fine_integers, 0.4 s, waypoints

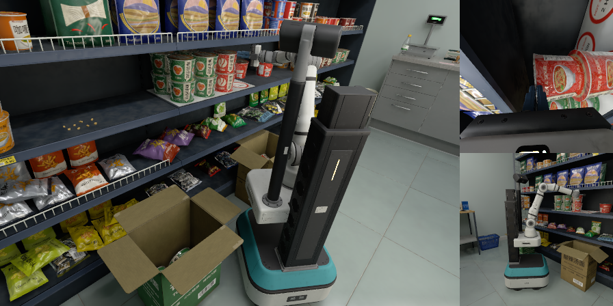R 658 204 1050, 41 91 -1, -1 -1 -100, 3. Base. Camera -870 520 1330, 84 -17 -52, -16 -98 8
65824,20355,105009,-15574,3405,-3314,345,0,0,0

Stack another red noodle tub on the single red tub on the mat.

65891,20416,104852,-15465,3304,-3288,1644,24,5,-4
